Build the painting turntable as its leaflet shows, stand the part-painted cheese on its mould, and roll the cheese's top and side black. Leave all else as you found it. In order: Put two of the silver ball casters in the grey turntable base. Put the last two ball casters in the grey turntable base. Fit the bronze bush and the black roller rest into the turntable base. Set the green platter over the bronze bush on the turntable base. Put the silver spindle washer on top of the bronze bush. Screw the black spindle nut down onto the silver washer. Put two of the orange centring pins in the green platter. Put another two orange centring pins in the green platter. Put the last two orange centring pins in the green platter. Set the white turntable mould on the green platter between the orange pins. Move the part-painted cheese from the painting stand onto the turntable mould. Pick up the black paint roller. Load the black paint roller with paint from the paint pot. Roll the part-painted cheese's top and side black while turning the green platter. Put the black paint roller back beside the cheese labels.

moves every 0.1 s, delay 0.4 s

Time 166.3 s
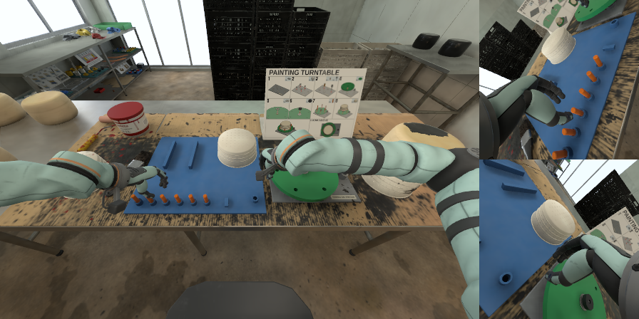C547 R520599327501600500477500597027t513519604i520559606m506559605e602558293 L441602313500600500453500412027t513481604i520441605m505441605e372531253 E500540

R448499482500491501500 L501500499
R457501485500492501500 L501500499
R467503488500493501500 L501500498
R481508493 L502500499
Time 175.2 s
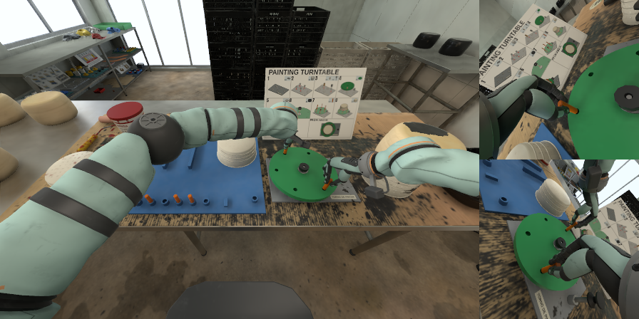C547 R569601319500600499450501587003t512529605i520542605m505547605e632540249 L545601359505600507450509414003t512469604i520452605m505454606e464547303 E500540

Ri499499499m500495497 L499500498
hold
hold
Rt501508497m500496498 Lt501491497i499505498m500504498
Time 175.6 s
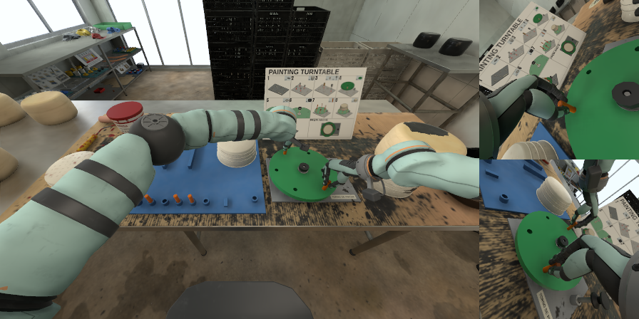C547 R569603319500600499450501587003t512529605i520542605m505547605e632541249 L545603359505600507450509414003t512469604i520452605m505454606e465547303 E500540

R499498498499501500500t500503499i500499500m500498499 L499499499500499500500t500497499i500502499m500501499
R499498499499502500500t500499500i500501500m500501500 L499499499500498500500t500501500i500499500m500499500
Ri500502501 L499498499500498500500t500501500i500499500m500499500
R499499499500501499500t501499500i500503501m500502500 Lt500502500i500498500m500498500
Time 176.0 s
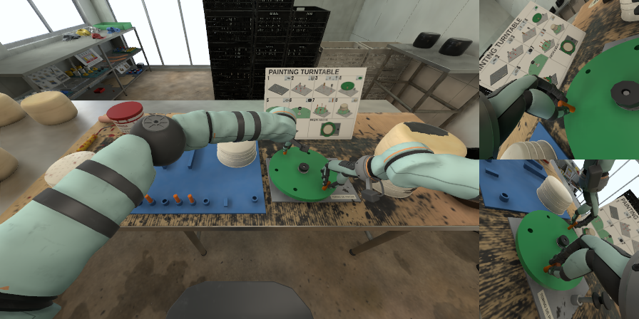C547 R570604319500600499450501587003t512529605i520542606m505547605e632541249 L545604359505600507450509414003t512469604i520452605m505454606e465547303 E500540

R499498498501502499500t501498500i501506501m500503500 L498497498500499500500t500502500i500497500m500498500
R499492498t501495500i501508500m500506500 L498492498t500506500i500494500m500492500
R497486499500500500500t500490500i500513499m500511500 L497486498t500509500i500490500m500488500
R491484499t500492500i500514500m500509500 L491484495i500493500
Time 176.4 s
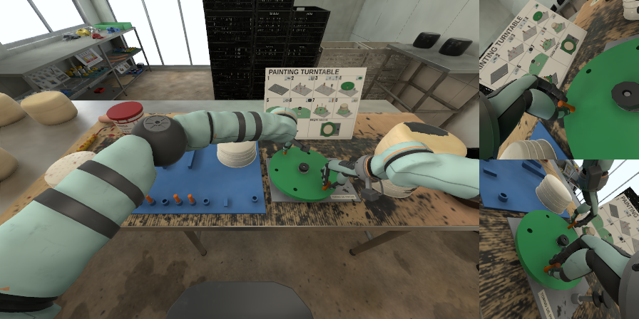C547 R570604319500600498452502588006t512527605i520543606m506548605e632542250 L545604359505600507452509413006t513471604i520450605m505453606e465547303 E500540

R483485498t500496500i499511499 L482485492
R470489497 L470488488
R458492496t500501500 L458492483499499500500
R449495496 L447496479498499501500e449485503
